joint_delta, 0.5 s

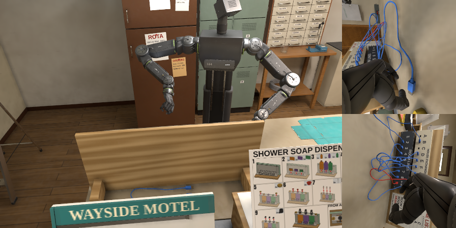R joints 62 79 -95 130 0 -46 27, 473 -301 185, 56 -47 -68, 64 77 0, 16, tips 14 19 91, 14 59 91, 5 36 62, -8 34 56, -18 33 50. L joints 30 52 -68 96 -1 -18 -1, 532 214 37, 69 23 -68, -31 95 0, 16, tips 14 -19 90, 14 -60 92, 6 -37 62, -8 -34 55, -18 -32 50. Torso joints 815. Base. Camera 1737 30 1019, -82 -19 -54, -20 98 -4

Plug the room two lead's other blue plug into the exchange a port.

Rt500499500i500500500m500500500r500500500l500500500 L427421584444396429575501t500501500i499500499m500500500r500500500l499500499 B500500500
